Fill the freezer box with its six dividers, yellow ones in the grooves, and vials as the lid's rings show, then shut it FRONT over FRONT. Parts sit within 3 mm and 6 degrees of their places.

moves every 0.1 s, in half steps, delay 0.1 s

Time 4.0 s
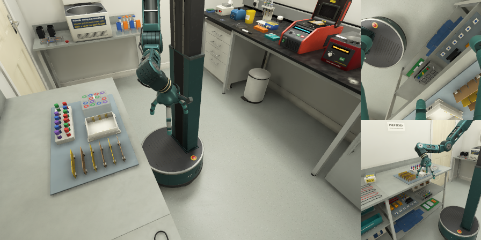C540 R489639421500600500415500447148t500416653i573542653m427542653e471582477

hold
B500500502
B500500508
B500500517
B500500525
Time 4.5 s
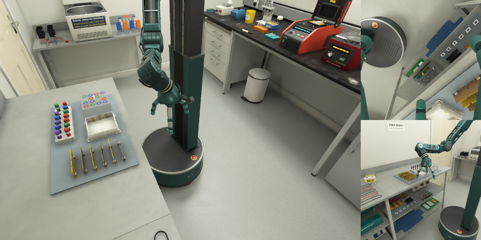C540 R492639421500600500417500445148t500416653i573542653m427542653e473582477

R503500500 B500500533
B500500540
B500500547
B500500553
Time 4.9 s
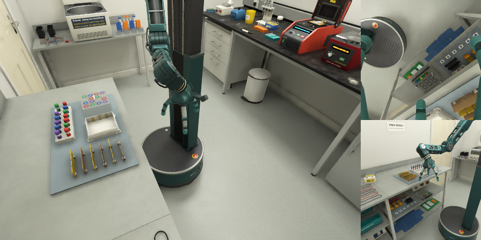C540 R505639422500600500422500437148t500416653i573542653m427542653e479582476

B500500559
B500500564
B500500569
R503500501 B500500574
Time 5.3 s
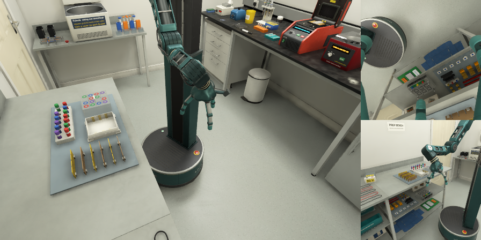C540 R530639429500600500438500422148t500416653i573542653m427542653e495582476

B500500577
B500500579
B500500581
B500500582
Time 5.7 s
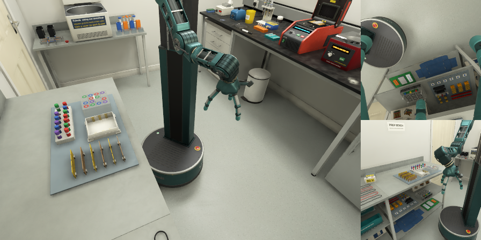C540 R554639441500600500455500411148t500416653i573542653m427542653e507582479

B500500583
B500500582
B500500580
B500500579
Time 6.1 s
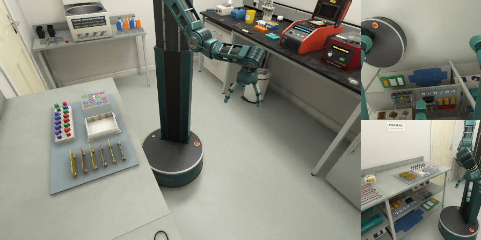C540 R578639461500600500479500402148t500416653i573542653m427542653e523582486

B500500576
B500500571
B500500566
B500500562
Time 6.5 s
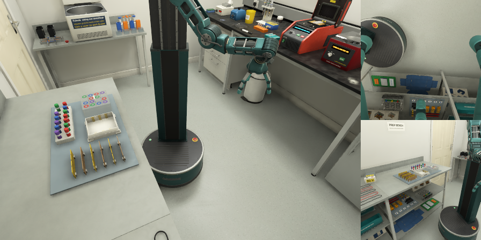C540 R595639484500600500502500400148t500416653i573542653m427542653e536582497

B500500556
B500500550
R499500497 B500500543
B500500536
